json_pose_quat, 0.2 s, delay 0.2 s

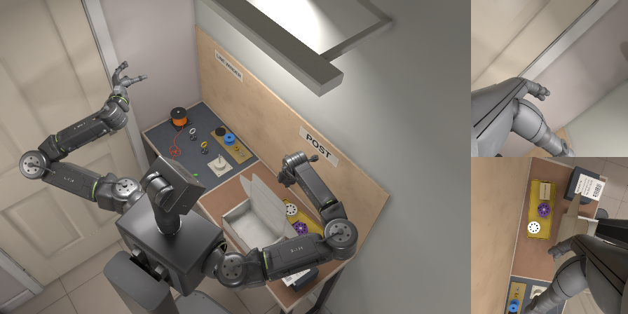R 546 -101 373, 61 60 -52, -40 -34 -85, 81, tips 13 -9 104, 20 86 106, 5 88 105, -9 34 55, -18 33 50. L 397 449 674, 100 -8 1, -8 -100 2, 81, tips 13 11 103, 20 -89 104, 5 -89 105, -8 -34 56, -18 -33 50. Base. Camera -267 -473 1644, 47 35 -81, 59 -81 -1
{"right": {"position": [0.546, -0.101, 0.373], "rotation": [0.455, -0.798, 0.351, -0.181], "gripper": 0.081, "thumb": [0.013, -0.009, 0.104], "index": [0.020, 0.086, 0.106], "middle": [0.005, 0.088, 0.105], "ring": [-0.009, 0.034, 0.055], "little": [-0.018, 0.033, 0.050]}, "left": {"position": [0.397, 0.449, 0.674], "rotation": [0.033, 0.704, -0.020, 0.709], "gripper": 0.081, "thumb": [0.013, 0.011, 0.103], "index": [0.020, -0.089, 0.104], "middle": [0.005, -0.089, 0.105], "ring": [-0.008, -0.034, 0.056], "little": [-0.018, -0.033, 0.050]}, "base": [0.000, 0.000, 0.000]}

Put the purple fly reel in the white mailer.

{"right": {"position": [0.545, -0.158, 0.260], "rotation": [0.420, -0.676, 0.602, -0.064], "index": [0.020, 0.088, 0.105]}, "left": {"position": [0.396, 0.449, 0.674], "rotation": [0.033, 0.705, -0.020, 0.709], "thumb": [0.013, 0.010, 0.103], "ring": [-0.009, -0.034, 0.056], "little": [-0.018, -0.033, 0.051]}}
